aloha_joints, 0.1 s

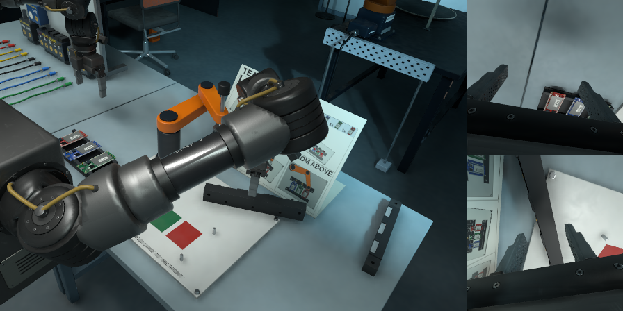R joints 118 32 -128 96 -66 21 35, 557 -303 86, 0 0 -100, -90 -43 0, 60. L joints 114 42 -111 98 -84 17 144, 533 341 122, 0 0 -100, 0 -100 0, 110. Torso joints 680. Base. Camera -106 -649 758, 66 42 -62, 60 -79 10
[1.998, 0.733, -1.931, 1.712, -1.461, 0.301, 2.509, 1.00, 2.063, 0.556, -2.239, 1.671, -1.145, 0.373, 0.605, 0.55, 0.680, 0.000, 0.000, 0.000]

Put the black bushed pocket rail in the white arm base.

[1.999, 0.734, -1.931, 1.713, -1.462, 0.301, 2.509, 1.00, 2.019, 0.570, -2.203, 1.650, -1.169, 0.343, 0.568, 0.55, 0.679, 0.000, 0.000, 0.000]
